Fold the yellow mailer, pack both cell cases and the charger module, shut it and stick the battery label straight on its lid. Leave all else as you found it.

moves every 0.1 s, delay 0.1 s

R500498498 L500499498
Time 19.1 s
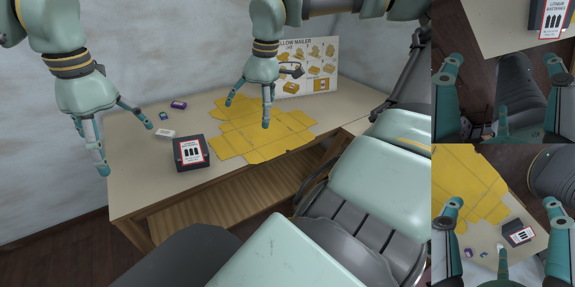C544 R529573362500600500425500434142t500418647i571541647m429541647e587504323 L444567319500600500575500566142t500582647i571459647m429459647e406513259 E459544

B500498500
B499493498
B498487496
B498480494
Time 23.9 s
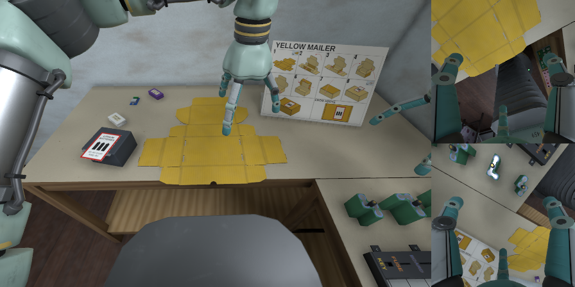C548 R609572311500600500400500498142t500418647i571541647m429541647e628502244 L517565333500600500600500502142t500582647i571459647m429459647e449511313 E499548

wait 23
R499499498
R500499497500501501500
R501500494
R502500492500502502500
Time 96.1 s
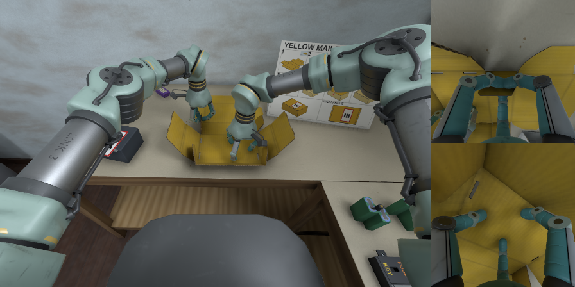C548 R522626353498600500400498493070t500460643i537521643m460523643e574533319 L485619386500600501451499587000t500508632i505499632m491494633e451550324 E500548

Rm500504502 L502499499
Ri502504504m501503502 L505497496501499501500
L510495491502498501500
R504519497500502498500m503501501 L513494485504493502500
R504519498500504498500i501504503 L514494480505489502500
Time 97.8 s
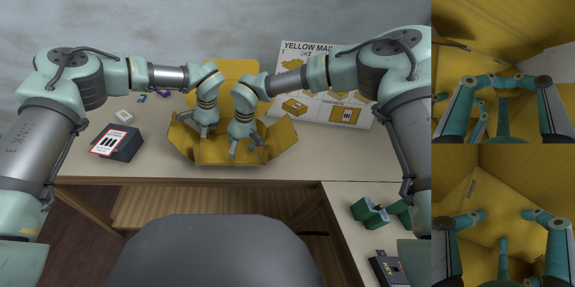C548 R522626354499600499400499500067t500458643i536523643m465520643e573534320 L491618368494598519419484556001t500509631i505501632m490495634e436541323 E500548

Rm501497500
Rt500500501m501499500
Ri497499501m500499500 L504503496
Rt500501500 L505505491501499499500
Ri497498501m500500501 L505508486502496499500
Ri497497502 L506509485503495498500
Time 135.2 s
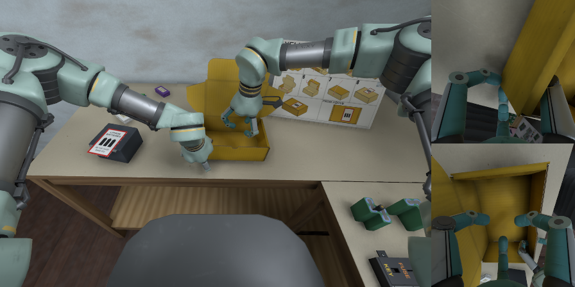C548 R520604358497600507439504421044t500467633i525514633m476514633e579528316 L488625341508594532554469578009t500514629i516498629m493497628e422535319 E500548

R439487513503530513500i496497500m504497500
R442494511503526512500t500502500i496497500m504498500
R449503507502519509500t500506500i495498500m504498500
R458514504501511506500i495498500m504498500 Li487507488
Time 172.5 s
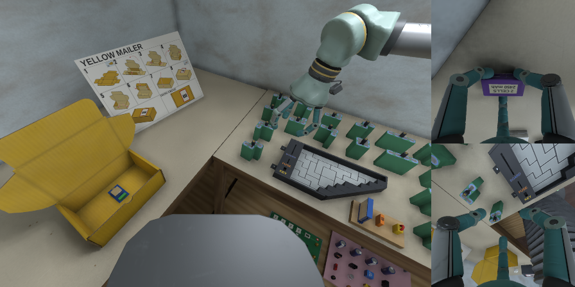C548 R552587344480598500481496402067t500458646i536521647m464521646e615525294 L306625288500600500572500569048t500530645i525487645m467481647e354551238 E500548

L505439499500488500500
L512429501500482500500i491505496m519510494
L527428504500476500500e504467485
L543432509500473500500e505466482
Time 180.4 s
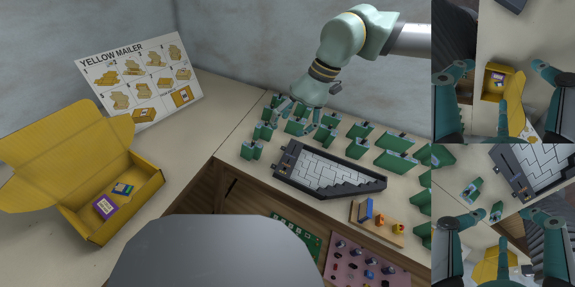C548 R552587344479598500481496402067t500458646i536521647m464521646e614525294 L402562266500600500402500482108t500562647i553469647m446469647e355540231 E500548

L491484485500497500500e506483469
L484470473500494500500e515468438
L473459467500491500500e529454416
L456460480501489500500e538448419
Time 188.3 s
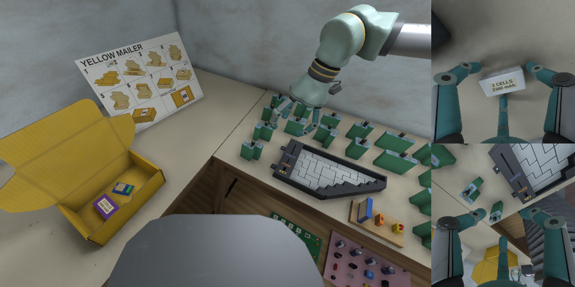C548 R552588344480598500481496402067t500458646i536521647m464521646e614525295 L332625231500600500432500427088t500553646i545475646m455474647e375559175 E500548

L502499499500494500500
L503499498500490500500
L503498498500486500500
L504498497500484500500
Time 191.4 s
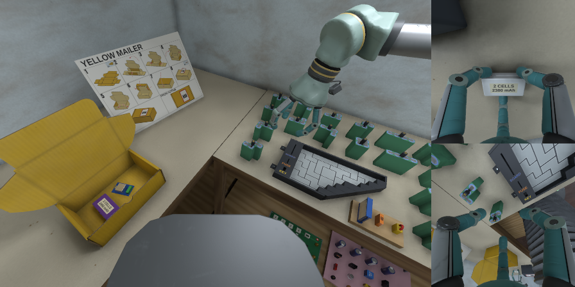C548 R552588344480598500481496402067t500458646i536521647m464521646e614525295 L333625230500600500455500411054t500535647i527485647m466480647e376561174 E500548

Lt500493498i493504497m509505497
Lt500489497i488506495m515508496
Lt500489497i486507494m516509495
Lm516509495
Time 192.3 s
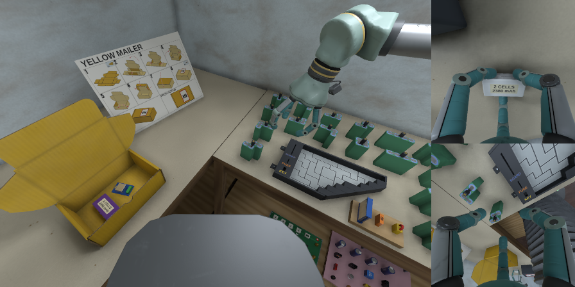C548 R552587344480598500481496402067t500458646i536521647m464521646e614525295 L334625230500600500455500411044t500528645i523491645m467481646e376561174 E500548

L501481500
L501462500e500482498
L504442501500502502500e500471497
Re499501501 L509430504500504504500e502464497
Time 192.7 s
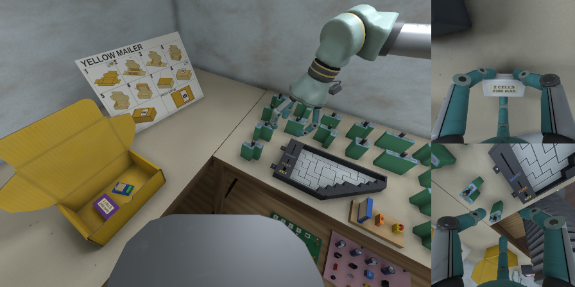C548 R552587344480598500481496402067t500458646i536521647m464521646e614525295 L334618230500600500455500411044t500528645i522490645m466481646e376558174 E500548

L520424511500509508500i489498497e506461494
L531424517500514512500e507463495
L539425523500519515500
L543426525500521516500i489497497
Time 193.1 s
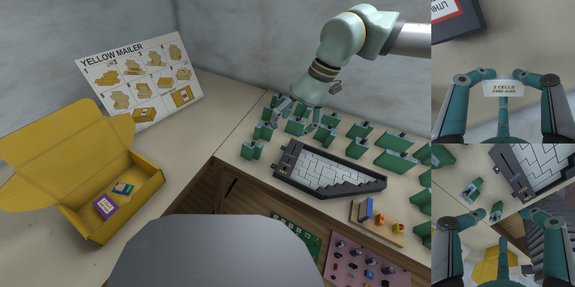C548 R552587344480598500481496402067t500458646i536521647m464521646e614525295 L340594234490600500446495416044t500528645i522490645m466481646e377546172 E500548

L544427525500522517500
L545428525500521517500i490503496m517509495
L544428525500521518500
L544428526500522518500e501459516
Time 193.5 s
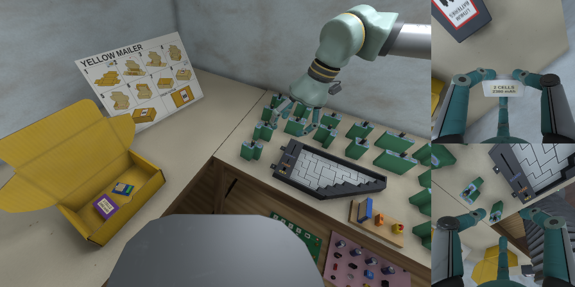C548 R552588344480598500481496402067t500458646i536521647m464521646e614525295 L354570243471596505429482432044t500527645i522490644m466481647e379533172 E500548

L544428526500522518500
L544429526500522517500i490501497
L546432530501523515500
L549438535502524513500
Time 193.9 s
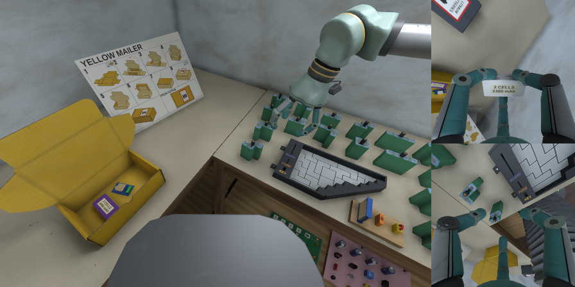C548 R552588344480598500481496402067t500458646i536521647m464521646e614525295 L367546252454588514420465451044t500527645i522491644m466481647e381518177 E500548

L553452544504525509500m516510495
L555467552505526504500i490500497
L556482559506526499500
L556492562507526495500t500494498
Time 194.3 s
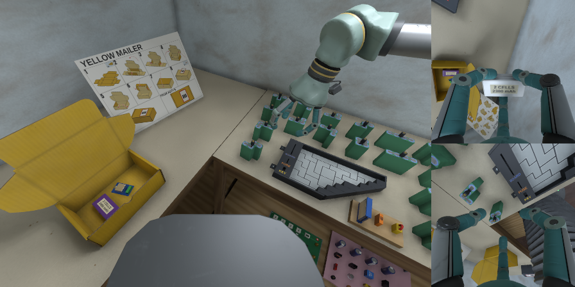C548 R552588344479598500481496402067t500458646i536521647m464521646e614525295 L385531267451582530413458474044t500527645i521491644m466481647e380505189 E500548

L556498564507526493500
L556503563506526492500
L555515560502526492500m516511495
L553529554497526492500
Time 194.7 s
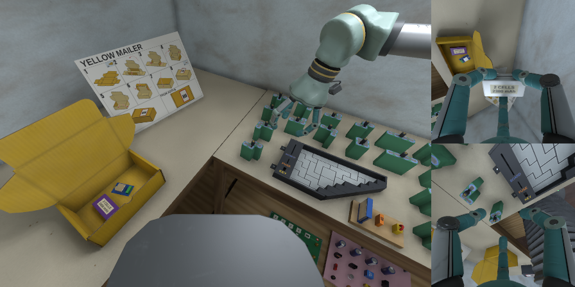C548 R552588344480598500481496402067t500458646i536521647m464521646e614525295 L404531288467582547407463498044t500527645i521491644m466481647e375498210 E500548

L546548545490525493500i490499497
L539562536486524494500
L534572528482523495500e496507567
L531576524481522495500
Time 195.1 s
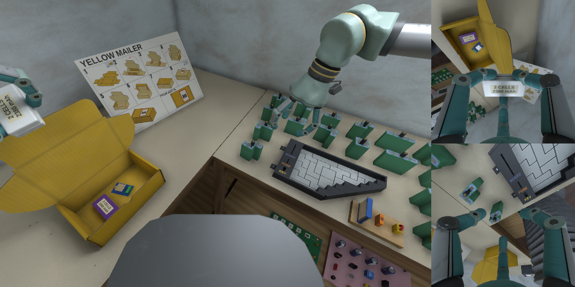C548 R552588344480598500481496402067t500458646i536521647m464521646e614525295 L419547303485589543409471528044t500527645i521491644m466481647e374495230 E500548

L530578523480522496500
L530578523481522496500
L530578523481522497500
L530578523481520497500
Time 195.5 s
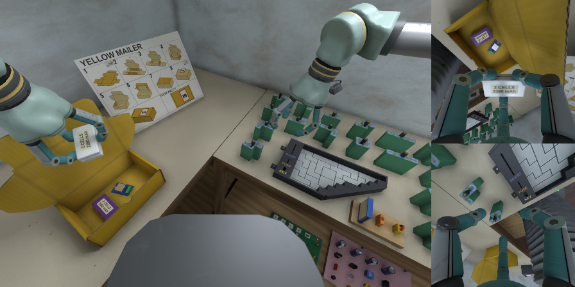C548 R552587344480598500481496402067t500458646i536521647m464521646e614525294 L430573310497597524419484556044t500527645i521491644m465481647e376497254 E500548

L525574519484517497500e522526576
L518567514488513498500e518530563
L510546508
hold
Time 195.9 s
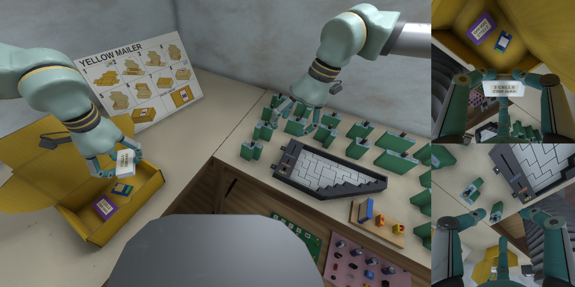C548 R552587344479598500481496402067t500458646i536521647m464521646e614525294 L438595315502600507430496571044t500527645i521491644m465481647e383504278 E500548

L501507501500501499500
hold
hold
hold
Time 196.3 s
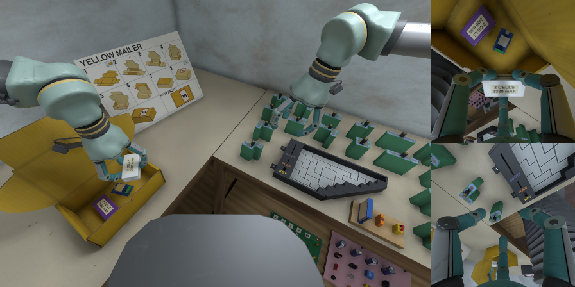C548 R552587344479598500481496402067t500458646i536521647m464521646e614525294 L439601316503600504432499573044t500527645i521491644m465481647e384507283 E500548

L500513499
L500527499
L500539498
L500541499i490498497m517510495
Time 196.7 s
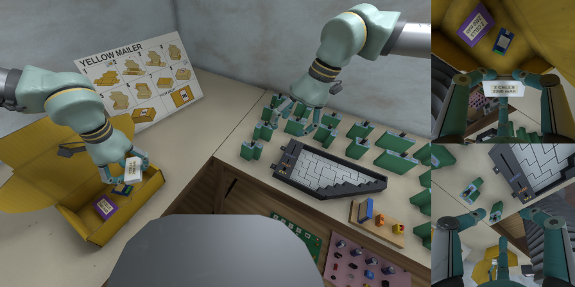C548 R552587344479598500481496402067t500458646i536521647m464521646e614525294 L439607316503600504432499573043t500527645i521491644m465482647e384509285 E500548

L500538499
L500533499
L500526499
L500519499
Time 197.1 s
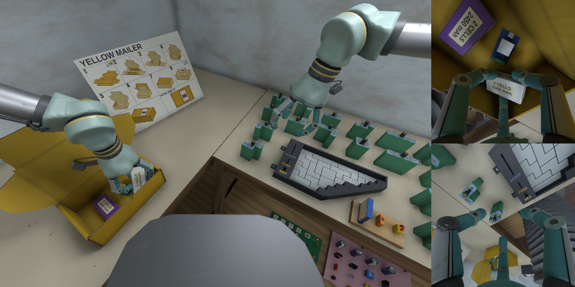C548 R552587344479598500481496402067t500458646i536521647m464521646e614525294 L439619316503600504432499573042t500526644i520491644m465481647e386516292 E500548

L499513498
L498510499t500496499i493501498m518508495
L496504498498499501500
L493502497497499502500
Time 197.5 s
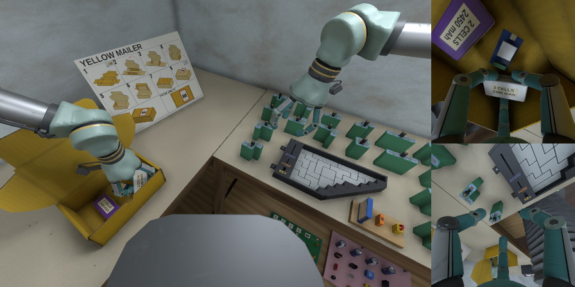C548 R552587344479598500481496402067t500458646i536521647m464521646e614525294 L438623316503600504432499573041t500526644i519493642m464482646e386520294 E500548

L491501496497499503500
L491501496497499503500
L493500497
hold
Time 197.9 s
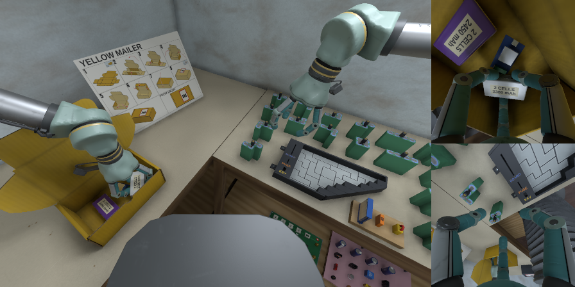C548 R552587344479598500481496402067t500458646i536521647m464521646e614525294 L436624315501600501431500572041t500526645i519494642m465481646e386519294 E500548

hold
Li493498499m517510495
hold
hold
R497491490509482499500 Lt500498499i496499499m509505498
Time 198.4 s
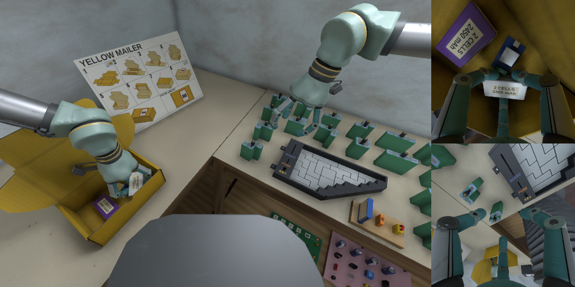C548 R552587344479598500481496402067t500458646i536521647m464521646e614525294 L435624315500600500430500572041t500526645i519494643m465481646e386519294 E500548

R493484481519464497500 Lt500499500i500500499m501500500
R491478473526449496500 Lt500502500i501499500m499499500
R491478472527448496500 L500496498t500503500i503498500m498499500
R494484479520462497500 L500482498t500505500i504497501m498499500
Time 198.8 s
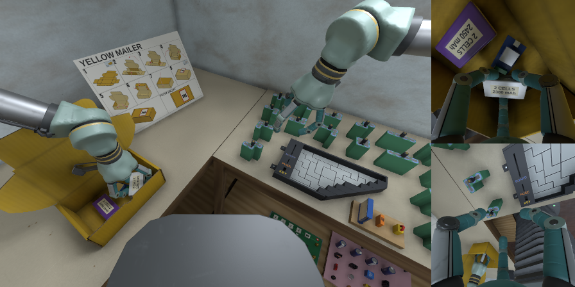C548 R551585340480598507505509400067t500458646i536521647m464521646e617523290 L435624315500600500430500572042t500526645i519495642m464480646e386519293 E500548

L500464499t500511501i512491502m494496500
L500451500t500511501i513489503m494496500
R499498499500498500500 L501445499500501500500t500510501i512489503m496497500
L503439495500508499500m501500500e495470470
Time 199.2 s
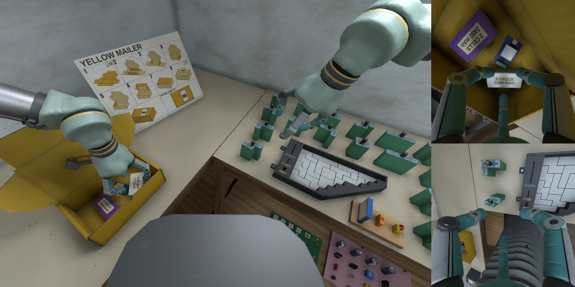C548 R549580335478595520544528415067t500458646i536521647m464521646e621522285 L435615315500600500430500572060t500536645i529487644m459477647e385514289 E500548

L506437489501518497500t500503501i504496501m504502500e493473467
L514449477502534496500m506503500e490481470
R500499498 L520466466504543495500i501498501e491489476
L517484471503536496500
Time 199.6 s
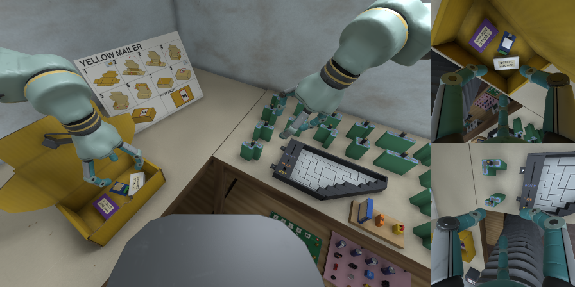C548 R548580335478596519545528415067t500458646i536521647m464521646e621522285 L436598313502600501439500580069t500541646i535481646m460477647e382504278 E500548

L510493483
hold
hold
hold
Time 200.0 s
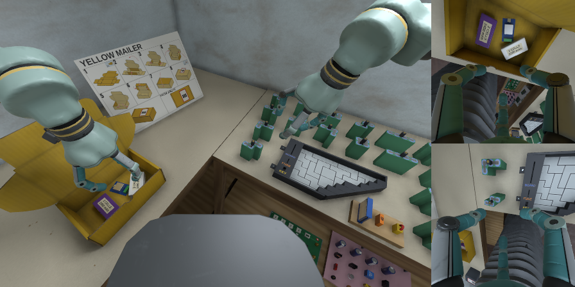C548 R549580335478596519545528415067t500458646i536521647m464521646e621522286 L441592306507600503472499596068t500542647i536479647m463479647e381503275 E500548

hold
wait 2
L499500498
hold
hold
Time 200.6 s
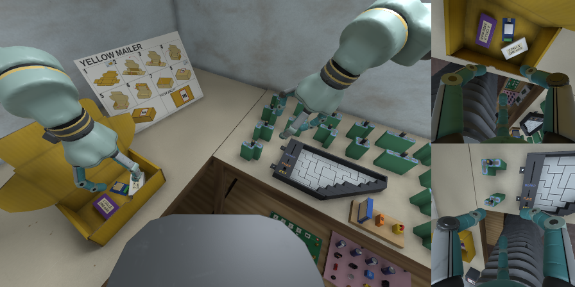C548 R549580335478596519545528415067t500458646i536521647m464521646e621522286 L442592305507600502472500596068t500542647i536479647m463479647e381503275 E500548

L500499499
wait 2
B500499502
B499497509
B499495519
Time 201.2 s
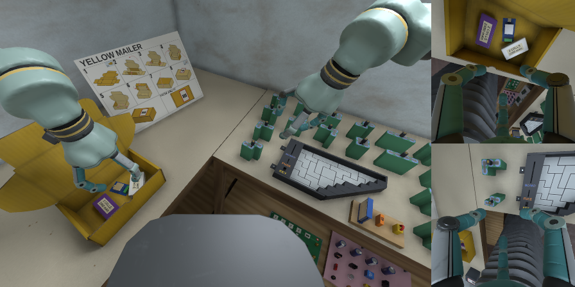C548 R549580335478596519545528415067t500458646i536521647m464521646e621522286 L441592305507600502472500596068t500542647i536479647m463479647e381503275 E500548

B498492529
B498489538
B497486547
B497483555
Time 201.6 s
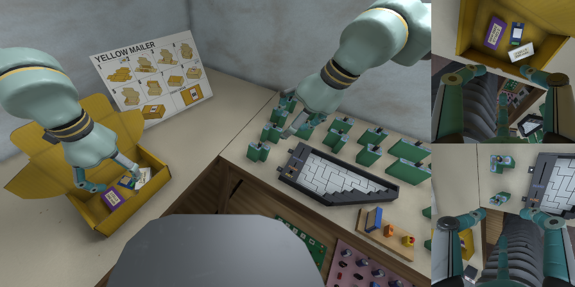C548 R549580335478596519545527415067t500458646i536521647m464521646e621522285 L441592305507600502472500596068t500542647i536479647m463479647e381503275 E500548

B496481563
B496479569
B496478574
B496477577
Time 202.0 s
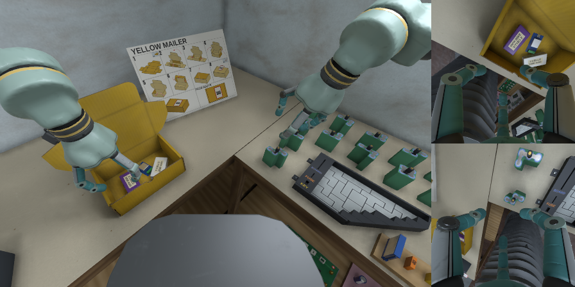C548 R549580335478596519545527415067t500458646i536521647m464521646e620522289 L441592305507600502472500596068t500542647i536479647m463479647e380503271 E500548

B496477580
B496476582
B496476582
B496476581
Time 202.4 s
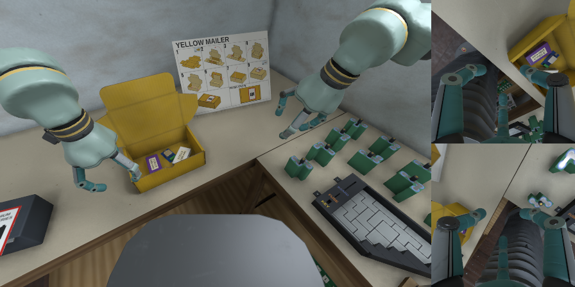C548 R549580335478596519545527415067t500458646i536521647m464521646e621522286 L441592305507600502472500596068t500542647i536479647m463479647e381503275 E500548

B496477578
B496478574
B497479569
B497481563
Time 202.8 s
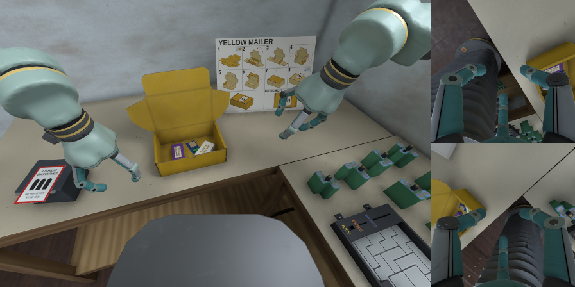C548 R549580335478596519545527415067t500458646i536521647m464521646e621522286 L441592305507600502472499596068t500542647i536479647m463479647e381503275 E500548

B497483557
B497486549
B498488540
B498491530
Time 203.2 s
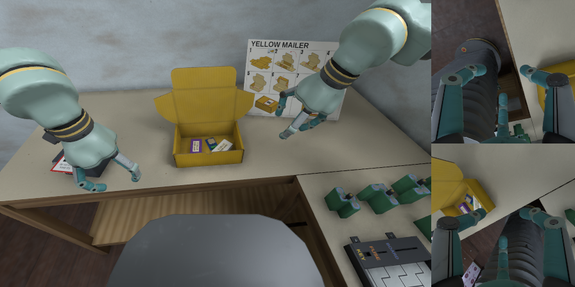C548 R548580335478596519545527415067t500458646i536521647m464521646e620522286 L441592305507600502472500596068t500542647i536479647m463479647e380503275 E500548

B498494520
B499497510
hold
hold
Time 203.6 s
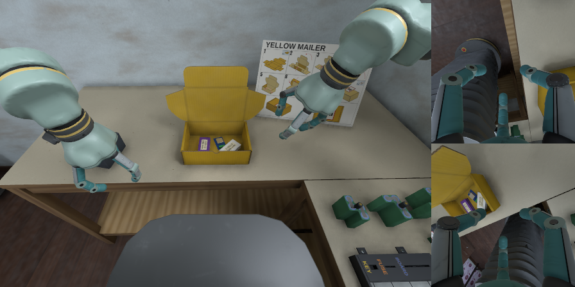C548 R548580335478596519545528415067t500458646i536521647m464521646e620522286 L441592305507600502472499596068t500542647i536479647m463479647e380503275 E500548

hold
hold
L498498499
L495497500501499500500
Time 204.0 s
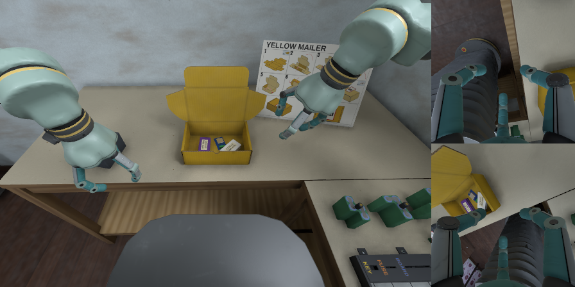C548 R549580335478596519545527415067t500458646i536521647m464521646e621522286 L441592305507600502472500596068t500542647i536479647m463479647e381503275 E500548

L490496501502498500500
L486495502502497500500
L482494502503496500500
L478493503503495499500
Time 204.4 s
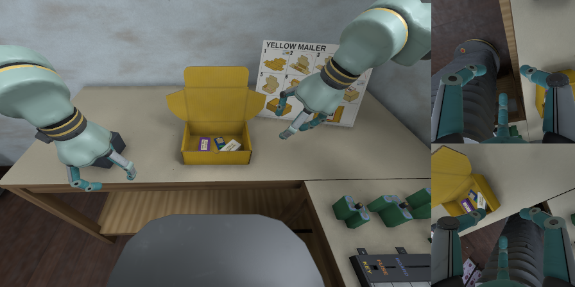C548 R549580335478596519545528415067t500458646i536521647m464521646e621522286 L438591306507600504470498595068t500542647i536479647m463479647e379504272 E500548

L474493502503494499500e483506475
L471493502503494498500e482508472
L469494500503494498500
L468495499504494497500
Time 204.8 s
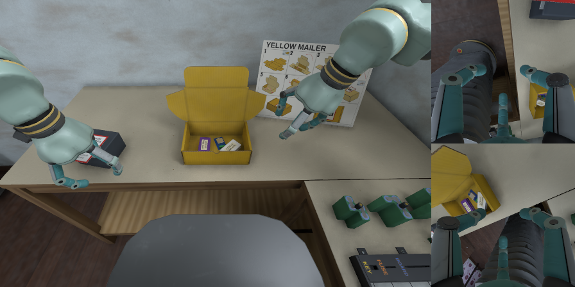C548 R549580335478596519545528415067t500458646i536521647m464521646e621522286 L429589307508599508464495593068t500542647i536479647m463479647e373506264 E500548

L468496498504493497500
L469499497503494496500e478526467
L471502496503494494500e479530467
L474506495502496493500e479536469
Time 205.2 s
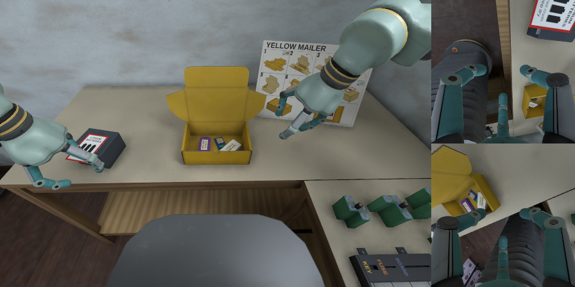C548 R549580335478596519545528415067t500458646i536521647m464521646e621522286 L419588307512598513457493590068t500542647i536479647m463479647e365514252 E500548

L478509494502497492500e480543473
L483512495502499491500e483549479
L490516496501501490500
L498519498501504489500e488557491
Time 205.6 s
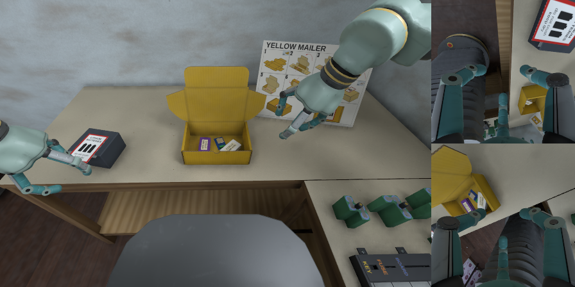C548 R549580335478596519545528415067t500458646i536521647m464521646e621522286 L412591306520597516454495588068t500542647i536479647m463479647e357528242 E500548

L506520500501506488500e492559499
L514520503502509488500e494561504
L522519506503512488500e499558514
L529517509504514489500e504559522
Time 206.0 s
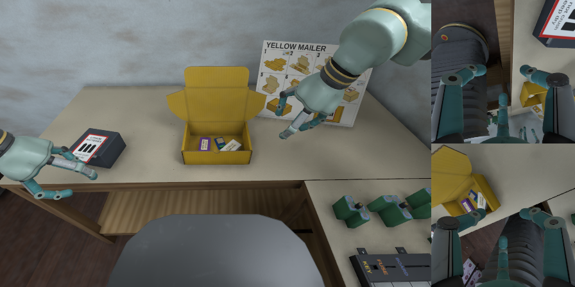C548 R549580335478596519545528415067t500458646i536521647m464521646e621523286 L415599307536592515460501592068t500542647i536479647m463479647e354548240 E500548

L536513512505517490500e508555531
L543509516506520491500e512550541
L545504518508521493500e515543544
L548500518509522495500e519534550
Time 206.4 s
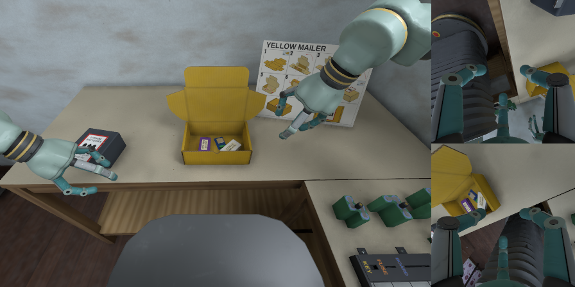C548 R549580335478596519545527415067t500458646i536521647m464521646e621522286 L427603311549586511479499598068t500542647i536479647m463479647e356565248 E500548

L550495518510523497500e521525553
L551492517511523499500e523516555
L551489516511524500500e525507556
L550487514512524502500e528502556
